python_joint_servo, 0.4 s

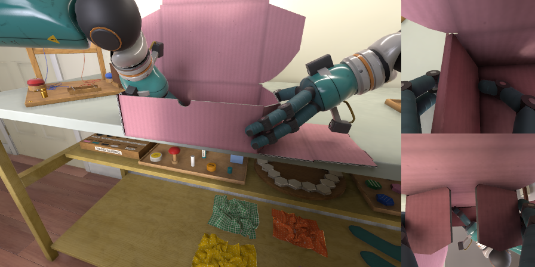R joints 74 47 -48 92 -69 52 32, 517 27 815, -7 87 -49, -100 -7 1, 126, tips 0 -93 133, 12 79 144, -12 81 143. L joints 70 68 -55 124 -153 84 -21, 566 246 793, 68 16 -72, 0 -98 -21, 27, tips 0 22 130, 12 -21 130, -12 -21 131. Torso joints 379. Base. Head 17 25. Camera 182 27 934, 86 26 -43, 29 -96 0
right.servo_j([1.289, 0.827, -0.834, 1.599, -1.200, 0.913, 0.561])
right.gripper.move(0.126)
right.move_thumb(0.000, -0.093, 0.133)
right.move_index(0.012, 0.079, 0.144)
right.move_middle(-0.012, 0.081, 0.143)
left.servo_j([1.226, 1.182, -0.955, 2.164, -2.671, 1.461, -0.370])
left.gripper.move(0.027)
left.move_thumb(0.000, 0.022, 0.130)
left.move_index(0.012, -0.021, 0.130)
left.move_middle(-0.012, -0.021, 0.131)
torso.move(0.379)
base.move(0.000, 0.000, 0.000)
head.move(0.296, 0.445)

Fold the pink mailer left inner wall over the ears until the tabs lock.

right.servo_j([1.289, 0.828, -0.835, 1.600, -1.203, 0.910, 0.563])
right.move_thumb(0.000, -0.091, 0.135)
right.move_index(0.012, 0.075, 0.146)
right.move_middle(-0.012, 0.079, 0.144)
left.servo_j([1.226, 1.210, -0.931, 2.194, -2.671, 1.460, -0.357])
left.gripper.move(0.020)
left.move_thumb(0.000, 0.020, 0.130)
left.move_index(0.012, -0.020, 0.131)
left.move_middle(-0.012, -0.013, 0.131)
head.move(0.294, 0.445)
